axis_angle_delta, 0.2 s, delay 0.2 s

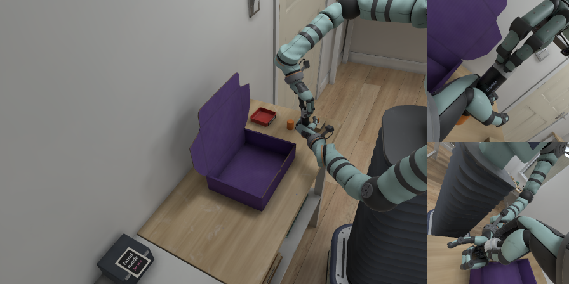R 404 -127 962, -6 1 -100, -63 78 4, 21, tips 12 22 104, 18 55 105, 3 55 105. L 398 -179 900, -8 -100 4, -99 9 6, 1, tips 5 -16 104, 16 -30 61, 5 -29 61. Base. Camera 345 846 1723, 30 -67 -67, -95 -30 -12

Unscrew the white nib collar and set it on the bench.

right position: 0.0 -0.1 0.0; rotation: 0.05 0.00 1.00 47.6; gripper: 0.6; thumb: 0.2 2.6 -0.9; index: -0.1 -1.6 -0.6; middle: 0.0 -0.8 -0.3
left position: 0.0 0.0 0.0; rotation: 0.79 -0.59 0.18 0.2; gripper: 0.3; thumb: 0.0 -0.1 0.0; index: 0.0 -0.2 -0.5; middle: 0.0 -0.3 -0.7
base: 0.0 0.0 0.0
